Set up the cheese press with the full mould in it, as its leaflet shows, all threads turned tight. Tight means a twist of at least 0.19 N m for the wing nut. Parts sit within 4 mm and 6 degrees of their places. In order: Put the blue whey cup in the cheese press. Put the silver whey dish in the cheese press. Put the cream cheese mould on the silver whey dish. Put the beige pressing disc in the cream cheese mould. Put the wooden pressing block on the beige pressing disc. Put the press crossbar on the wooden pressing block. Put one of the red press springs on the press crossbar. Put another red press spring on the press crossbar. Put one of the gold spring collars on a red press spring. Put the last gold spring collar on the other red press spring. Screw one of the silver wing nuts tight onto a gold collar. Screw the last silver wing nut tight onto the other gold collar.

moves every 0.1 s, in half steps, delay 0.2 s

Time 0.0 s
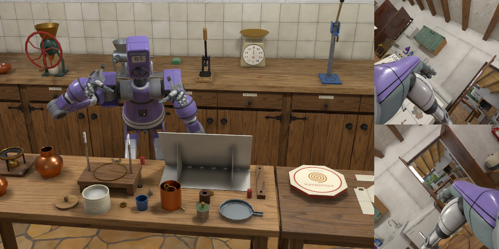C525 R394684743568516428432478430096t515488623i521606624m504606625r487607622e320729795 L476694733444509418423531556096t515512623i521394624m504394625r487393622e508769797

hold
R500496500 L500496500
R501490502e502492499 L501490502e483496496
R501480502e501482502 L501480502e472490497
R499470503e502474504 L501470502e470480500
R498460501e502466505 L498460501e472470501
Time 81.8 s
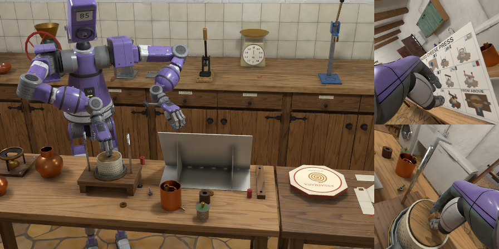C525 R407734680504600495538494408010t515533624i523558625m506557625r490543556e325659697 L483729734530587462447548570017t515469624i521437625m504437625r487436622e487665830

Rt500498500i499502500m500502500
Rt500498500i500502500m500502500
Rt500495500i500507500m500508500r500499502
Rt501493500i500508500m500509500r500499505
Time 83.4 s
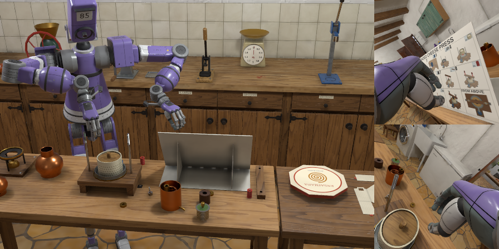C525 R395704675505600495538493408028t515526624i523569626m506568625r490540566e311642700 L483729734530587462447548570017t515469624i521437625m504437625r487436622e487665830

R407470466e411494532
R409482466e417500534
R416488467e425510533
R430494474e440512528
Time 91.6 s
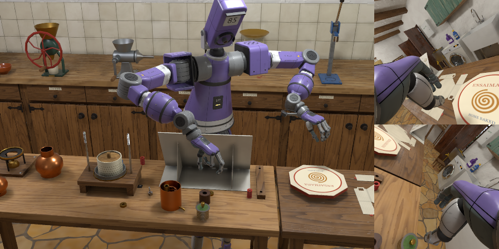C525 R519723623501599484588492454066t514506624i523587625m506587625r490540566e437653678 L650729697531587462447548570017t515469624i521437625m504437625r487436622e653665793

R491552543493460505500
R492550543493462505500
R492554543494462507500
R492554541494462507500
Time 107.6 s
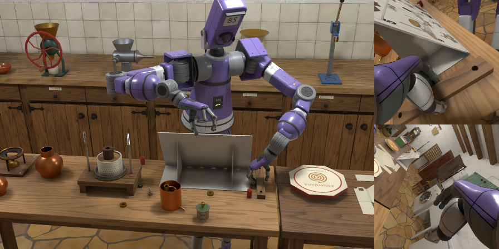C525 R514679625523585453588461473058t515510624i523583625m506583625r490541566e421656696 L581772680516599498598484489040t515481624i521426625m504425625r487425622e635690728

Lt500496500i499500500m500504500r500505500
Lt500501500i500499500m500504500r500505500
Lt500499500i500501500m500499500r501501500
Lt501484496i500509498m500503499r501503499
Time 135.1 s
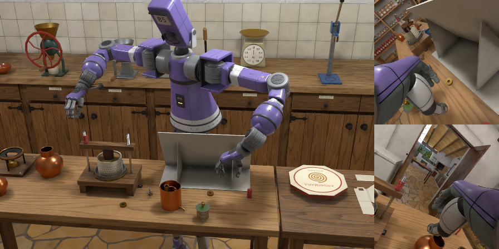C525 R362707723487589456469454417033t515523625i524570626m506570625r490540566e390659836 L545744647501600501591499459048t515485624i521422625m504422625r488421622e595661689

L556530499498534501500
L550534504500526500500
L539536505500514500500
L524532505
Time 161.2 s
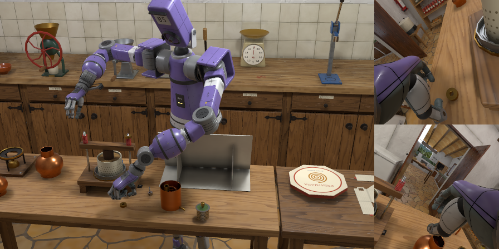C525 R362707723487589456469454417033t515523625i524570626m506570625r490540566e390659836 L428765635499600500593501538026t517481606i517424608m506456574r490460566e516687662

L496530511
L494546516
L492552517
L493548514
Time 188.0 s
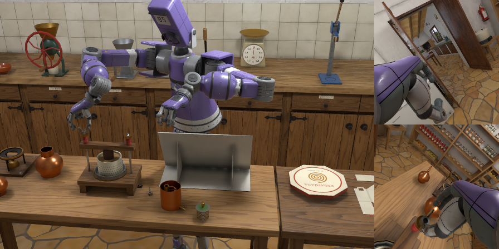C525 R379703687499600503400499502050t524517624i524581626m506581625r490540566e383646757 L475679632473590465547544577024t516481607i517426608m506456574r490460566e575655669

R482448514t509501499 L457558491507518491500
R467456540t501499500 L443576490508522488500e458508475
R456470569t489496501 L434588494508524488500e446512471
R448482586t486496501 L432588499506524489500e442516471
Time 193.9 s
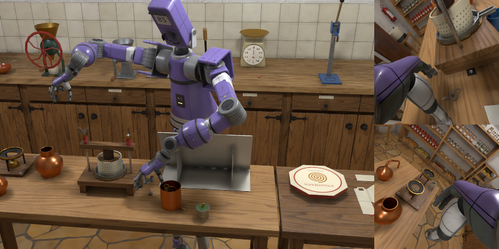C525 R345691740499600502400499503054t515512624i524581626m506581625r490540566e379650814 L455762656500600500597500524092t515506624i524400626m506398625r490460566e543677658

L498518505i500510500m500512500
L499518507t500499498i500511500m500512500
L499520507t500493500i500510500m500512500
L498518505t500488500i500511500m500512500
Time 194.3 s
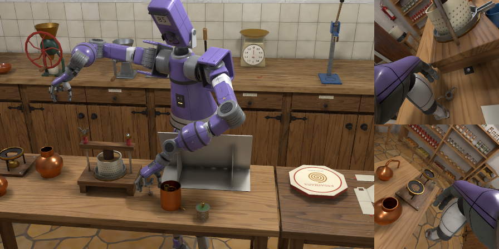C525 R345691740499600502400499503054t515512624i524581626m506581625r490540566e379650814 L454765657500600500597500524068t515495625i524413626m506411626r490460566e543679659

L499520507t500489500i500505500m500505500
L498518505t500490500i500504500m500504500
L499518507t500498499i500504499m500504499
L498516505t501490498i499508498m500508498r500500498
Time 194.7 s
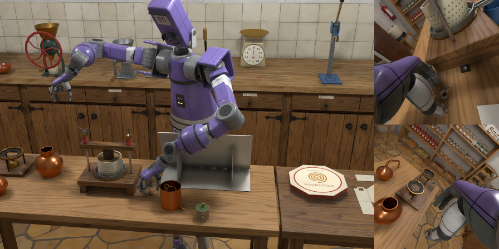C525 R345691740499600502400499503054t515512624i524581626m506581625r490540566e379650814 L454769658500600500597500524045t515486625i524426626m506425626r490460566e542682659

L500518504t500497500i500503500m500503500r500500501
L501512502t500497501i500503501m500504501r500500501
L501506502t499499501i501502501m500503501
Lt500496500i500505500m500505500
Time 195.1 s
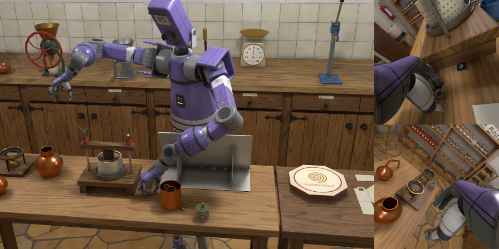C525 R345691740499600502400499503054t515512624i524581626m506581625r490540566e379650814 L454773659500600500597500524031t516477623i523432625m506431624r490460565e541685660

L500502500t500495500i500506500m500505500
Lt500494500i500506500m500505500
Li500506500m500505500
Lt500494500i500506500m500505500
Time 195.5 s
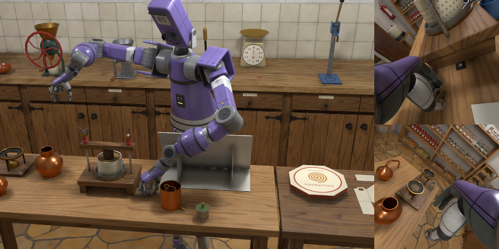C525 R345691741499600502400499503054t515512624i524581626m506581625r490540566e379650814 L454773659500600500597500524026t515476625i524435626m506435625r490460566e541686660

Lt500493500i500506500m500505500
Li500506500m500505500
Lt500496499i500502499m500501499
L500504500t501485495i498506497m500506497r500500498
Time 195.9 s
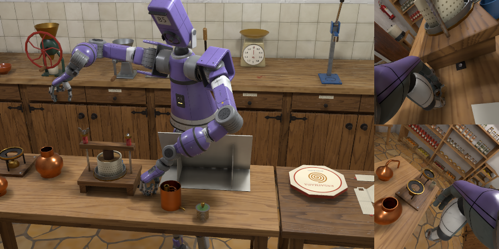C525 R345691741499600502400499503054t515512624i524581626m506581625r490540566e379650814 L454773659500600500597500524016t515473625i524442626m506441626r490460566e541685660

L500502500t502474490i497510495m499510494r500500497
L499492498t504468487i497514494m499513493
L498480495t503474490i498512495m499512494r500500497
L494466485t502480493i498510496m499511495r500500497
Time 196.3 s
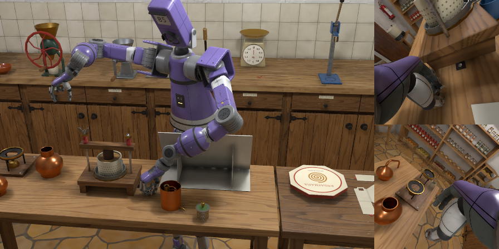C525 R345691741499600502400499503054t515512624i524581626m506581625r490540566e379650814 L454773659500600500597500524012t515470624i523444625m507442625r490460565e541685660

L490460478t502481494
L488460477r500500497
L489468481
L495482489
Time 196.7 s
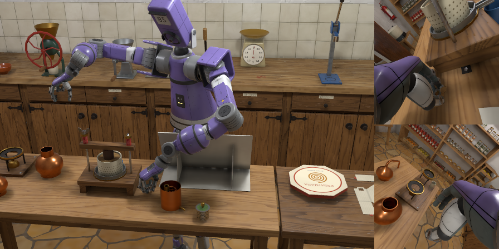C525 R345691740499600502400499503054t515512624i524581626m506581625r490540566e379650814 L453767657500600500597500524011t515469624i524444625m506442625r490460561e541681659

Lt502479493m500510495r500499497
hold
hold
L496482491r500499499
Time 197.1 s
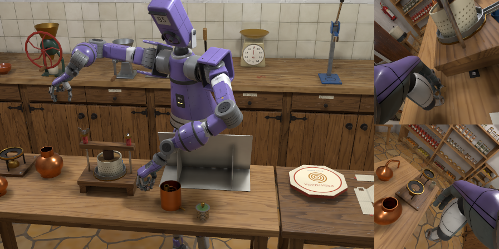C525 R345691740499600502400499503054t515512624i524581626m506581625r490540566e379650814 L451763654500600500597500524011t515470624i524444625m505442625r490459559e540678658

L489462481500496500500e494468492
L478440464500486500500t503478493m500511495r500498499
L464432452500476500500t502480493m500510495
L455426441500470500500
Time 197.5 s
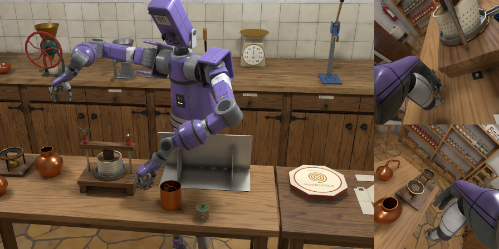C525 R345691740499600502400499503054t515512624i524581626m506581625r490540566e379650814 L450759652500600500597500525011t515470624i524444625m506442625r490458556e540675657

L450426437500468500500
L447424438500468500500
L446420441500466500500e446464497
L446414447500466500500e443460499
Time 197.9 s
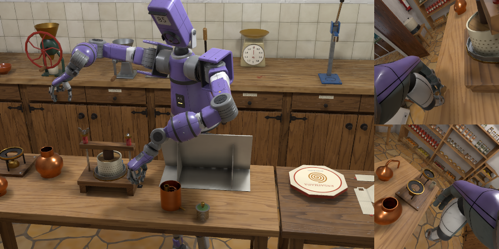C525 R345691740499600502400499503054t515512624i524581626m506581625r490540566e379650814 L442745641500600500590500544011t515470624i524444625m506442625r490456556e534669656

L449410457497466499500e446458502
L457410482497468499500e453458503
L463400505498466501500t502478493m499511495e460452504
L477404538500466500500t502480494e472450506
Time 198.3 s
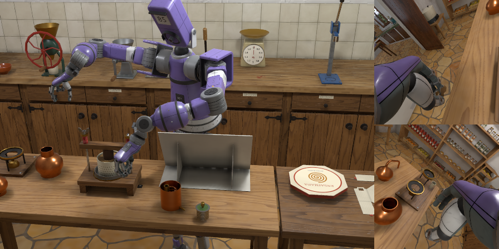C525 R345691740499600502400499503054t515512624i524581626m506581625r490540566e379650814 L431728630500600500577500564011t515470624i524444625m506442625r490456556e523662655

L490410561500466500500e476448506
L500416574499466498500t503477492i498511496m500512494
L504424579499468498500t503474490i498512495m500513493
L507424586500468500500t503471489i497513495m500514493
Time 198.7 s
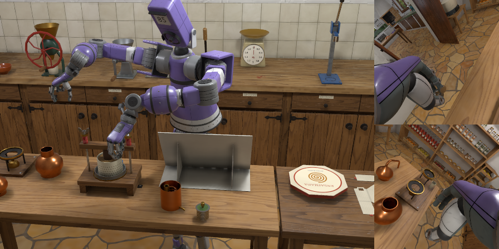C525 R345691740499600502400499503054t515512624i524581626m506581625r490540566e379650814 L426708636500600500559500581011t515470624i523444625m505442625r490456556e516651656

L511428589500468500500
L513432590499466498500e464448522
L514444592501466497500e457450527
L515472594501468497500e453462527
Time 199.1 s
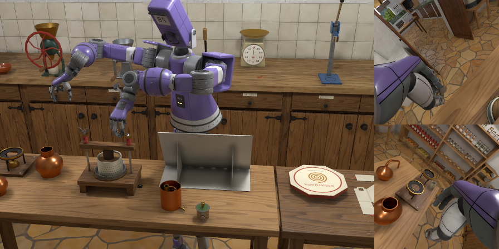C525 R345691740499600502400499503054t515512624i524581626m506581625r490540566e379650814 L427692653499600499539501592011t515470624i523445625m507442625r490456556e511642659

L514506592501468497500e449470529
L511552565501470497500e451488523
L506578534500474500500e459496520
L502580510502484499500e472512510
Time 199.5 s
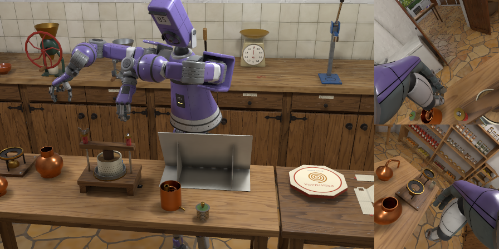C525 R345692741499600502400499503054t515512624i524581626m506581625r490540566e379650814 L430686672500600499516501599011t514470624i523445625m508442625r490456556e502634664

L501556502t504474490i498511495m498513493e484516503
L500530500t504476491i499510496m498513494
Lt504479493i499508497m498511495
hold
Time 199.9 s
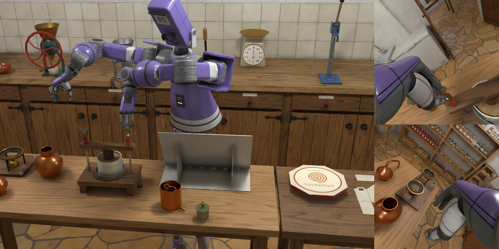C525 R345691740499600502400499503054t515512624i524581626m506581625r490540566e379650814 L431700676500600499503501600011t514470624i523445625m508442625r490456556e496635667

hold
L500506500
L500512500501500502500
L500514500
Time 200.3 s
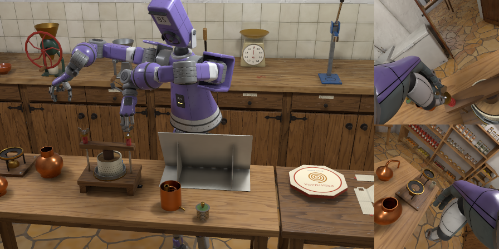C525 R345691741499600502400499503054t515512624i524581626m506581625r490540566e379650814 L431701677501600499503501600011t516470624i524444625m507442625r490456556e496635667

L500514500
L500514500
L500514500500506500500
L500508500500538500500t501479493i498510496m499512494
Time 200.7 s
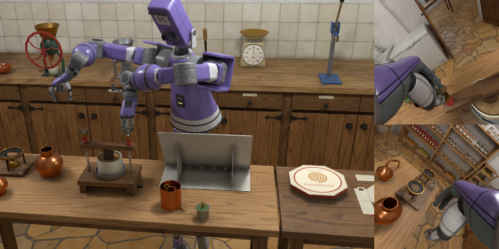C525 R345691740499600502400499503054t515512624i524581626m506581625r490540566e379650814 L431704676500600499503501600011t516469624i524444625m507442625r490456556e496637666

L501506502500574500500t501476491m499513493e559496474
L501506502500594500500t501474490i497512495m499514493
L499504503500600500500t500473489
L499504503500598500500e585510474
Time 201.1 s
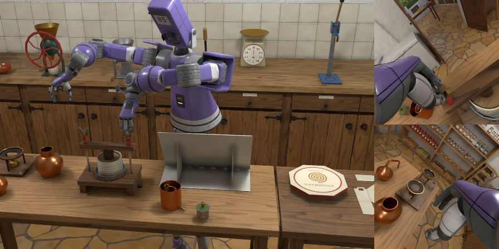C525 R345691741499600502400499503054t515512624i524581626m506581625r490540566e379650814 L431705676500600499528501596010t518469624i524445625m506442625r490456556e501637664

L499504503500592500500t498473490m499514493
L500498500500562500500
L500494500
L499492498
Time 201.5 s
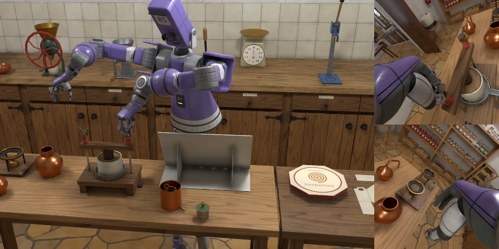C525 R346691740499600502400499503054t515512624i524581626m506581625r490540566e379650814 L431705677499600499583501556009t518468624i524445625m506442625r490456556e518639658

Lt497475490
hold
Lt496474489
L499496498t496480493i498509497m501511495
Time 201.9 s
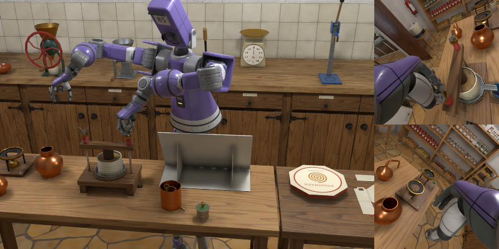C525 R345691740499600502400499503054t515512624i524581626m506581625r490540566e379650814 L431705677500600500588501548009t518468624i524445625m504443625r490456556e520639658

L500498500t499493498i499503499m500504498
Lt500501500i500499500m500499500
L500500500t500501500i500499500
Lt500501500i500498500m500498500
L499498498t500501500i500498500m500498500
L496496495t499505500i500492500m500494500r500501502
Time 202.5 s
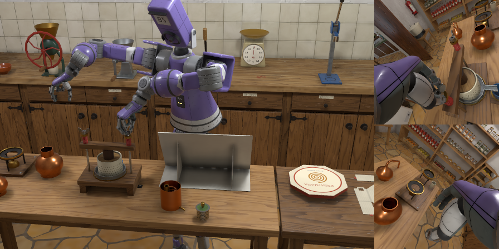C525 R345691740499600502400499503054t515512624i524581626m506581625r490540566e379650814 L431705677499600499588501548013t518470625i524443626m505441625r490456556e520639658

L493494494t498511499i500485499m500489500r500501505
L492492491t496517499i500482500m501484500r500501505
L495492478t496519498i500483500m501484500r500501505e505492502
L497496464t498509500m501489500r500501505e511496500
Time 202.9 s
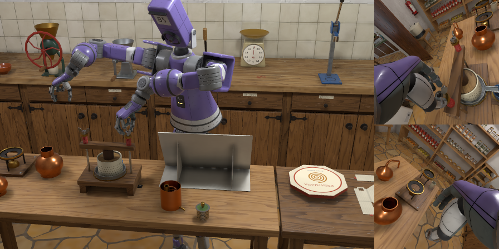C525 R345691740499600502400499503054t515512624i524581626m506581625r490540566e379650814 L430704676499600500588501548030t518478624i524432625m504432625r490458559e520639658

L491498458t500501500m501495500r500501504e506500499
L478502464r500501503
L464498477r500501502
L457500491t499496500
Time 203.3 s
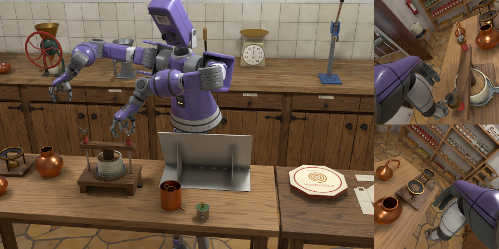C525 R346691740499600502400499503054t515512624i524581626m506581625r490540566e379650814 L428703669500600500588501548056t515490624i524419625m506419625r490459565e521638658

L459500507
L464500522t500494500
L476500535t502494501
L490500542t504494501
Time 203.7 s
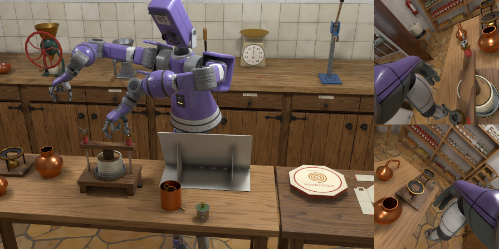C525 R345691740499600502400499503054t515512624i524581626m506581625r490540566e379650814 L420703668500600500588500548057t512491624i524419625m506419625r490460566e514639659

L508500544t505496501e493490505
L522502541t505499500e507488501
L535502526t505502500e521490498
L542504512t504504500
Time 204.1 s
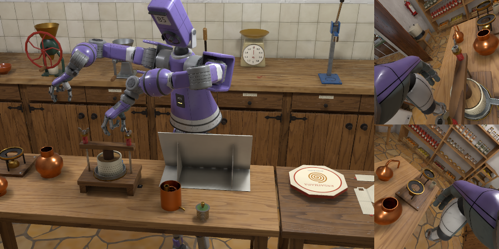C525 R345691740499600502400499503054t515512624i524581626m506581625r490540566e379650814 L420703677499600499588501548048t514482625i524419625m506419625r490460566e511638660

L543502494t502506500
L536500478t500507500
L524500465t498507500
L510500458t497506500
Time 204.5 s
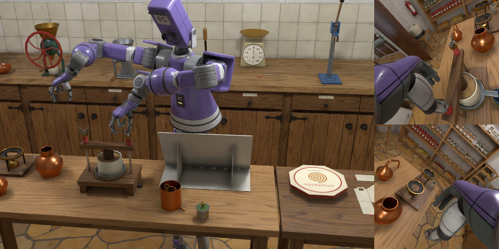C525 R345691741499600502400499503054t515512624i524581626m506581625r490540566e379650814 L427703677499600500588501548049t519484624i524419625m506419625r490460566e516637659

L492500458t495505500
L479500461t494502500
L465500476t494499500
L458500490t495496500
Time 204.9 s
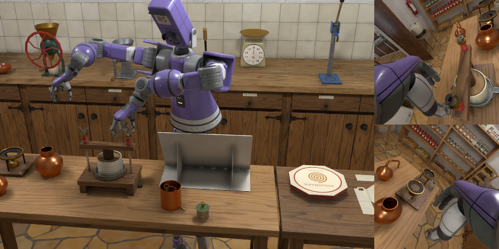C525 R345691741499600502400499503054t515512624i524581626m506581625r490540566e379650814 L428703670500600500588501548059t519493625i524419625m506419625r490460566e521639658

L458500508t497494500e460496509
L463500520t499492500e461494510
L476500535t502491500e469494509
L490500542t504492500e479494507
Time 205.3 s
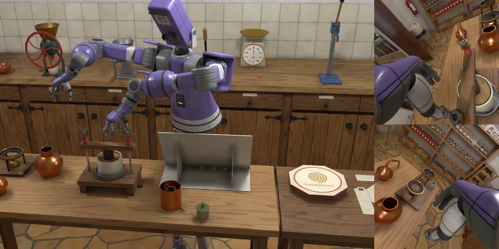C525 R346691740499600502400499503054t515512624i524581626m506581625r490540566e379650814 L420703668500600500588500548060t510494624i524419625m506419625r490460566e515639659

L507500545t506494500
L519502540t507498500
L534502527
L542502512t505504500
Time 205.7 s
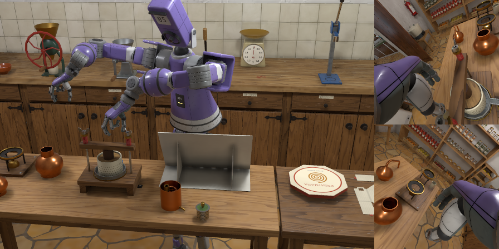C525 R345691740499600502400499503054t515512624i524581626m506581625r490540566e379650814 L419703676499600499588501548048t512482624i524419625m506419625r490460566e510638660

L543502494t503506500
L539502479t501507501
L526502465t499507501
L510500458t497506501e524500496
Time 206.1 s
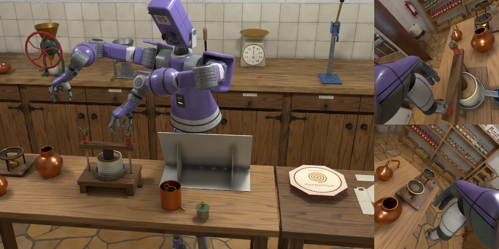C525 R345691741499600502400499503054t515512624i524581626m506581625r490540566e379650814 L427703677499600500588501548049t519483624i524419625m506419625r490460566e516638659

L492500458t496504500e506498499
L477500462t495502500e492500501
L465500474t494499499
L458500490
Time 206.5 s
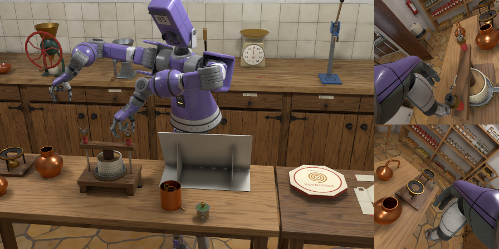C525 R345691741499600502400499503054t515512624i524581626m506581625r490540566e379650814 L428704670500600500588501548058t519492625i524419625m506419625r490460566e521638658

L458500508t496494500
L461500521t498492500
L476500535t501491500
L487500541t504492500
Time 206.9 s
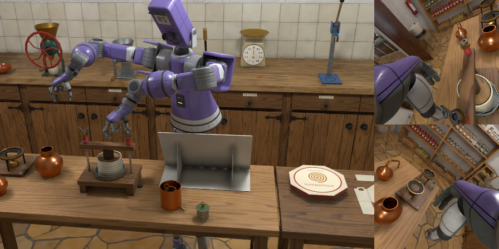C525 R346691740499600502400499503054t515512624i524581626m506581625r490540566e379650814 L421704668500600500588500548059t511494624i524419625m506419625r490460566e514639659

L496500530t506494500
L498500516t507497501
Lt506500501
Lt505502501
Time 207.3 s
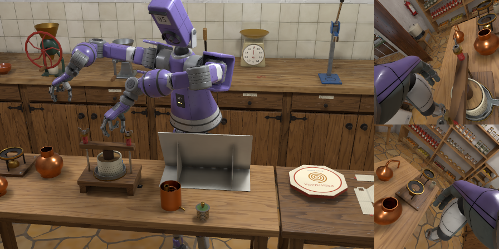C525 R345691740499600502400499503054t515512624i524581626m506581625r490540566e379650814 L418704674499600499588501548049t512483624i524419625m506419625r490460566e510639660

Lt504503500
L505500507t504504500
L514500518t503505500e506490499
L524498525t503505500
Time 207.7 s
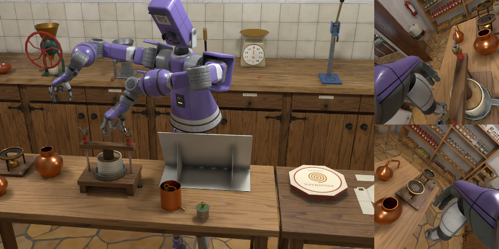C525 R345691740499600502400499503054t515512624i524581626m506581625r490540566e379650814 L418704675499600500588501548049t515483624i524419625m506419625r490460566e509639660

L536500522500500500500t502506500
L541498508
L540502491t499506500
L533502477
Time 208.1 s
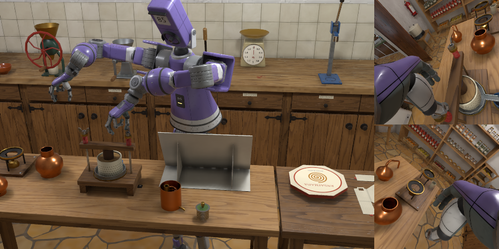C525 R345691741499600502400499503054t515512624i524581626m506581625r490540566e379650814 L423704679499600500588501547052t519486624i524419625m506419625r490460566e512637660

L524502465t496504500
L509500461t495502500
L493500459e508500499
L480500463t494499500e492498501
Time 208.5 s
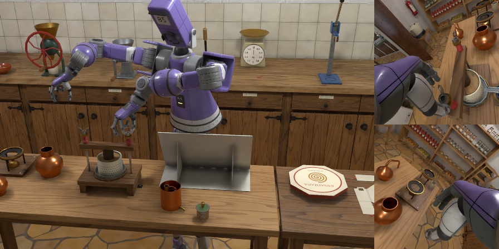C525 R345691741499600502400499503054t515512624i524581626m506581625r490540566e379650814 L429704674499600500588501548056t519490624i524419625m506419625r490460566e520638658

L468500472
L461500486t495495500
L458500503t497494500
L462500517t499493500
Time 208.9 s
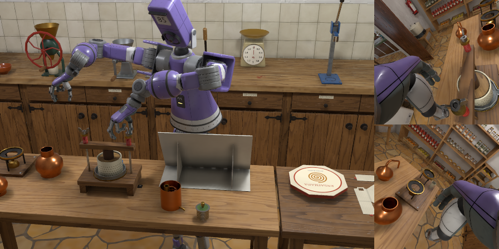C525 R346691741499600502400499503054t515512624i524581626m506581625r490540566e379650814 L425704667500600500588500548059t514494624i524419625m506419625r490460566e519638658

L472500530t502492500
L484500539t504493501
L499500542t506495501
L513502540t506497501e499492503
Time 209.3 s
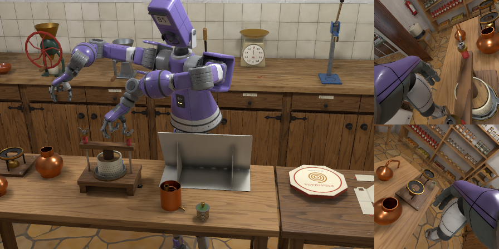C525 R345691740499600502400499503054t515512624i524581626m506581625r490540566e379650814 L418704671499600500588501548054t509488624i524419625m506419625r490460566e511639660

L530502533t507500500e513490501
L539502520t506503500e524492496
L541502504t504505500e534494494
L538504488t502507500e537504490
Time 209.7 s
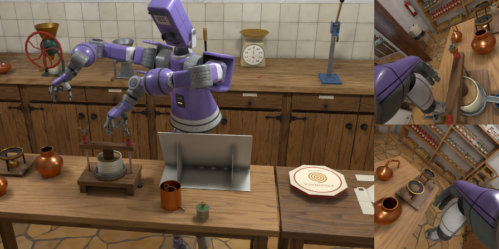C525 R345691741499600502400499503054t515512624i524581626m506581625r490540566e379650814 L422704678499600499588501547047t515481625i524419625m506419625r490460566e511637660

L533498475t499507500e541502493
L524502465t497507500e534506492
L508498457e523502497
L496502456t493504500
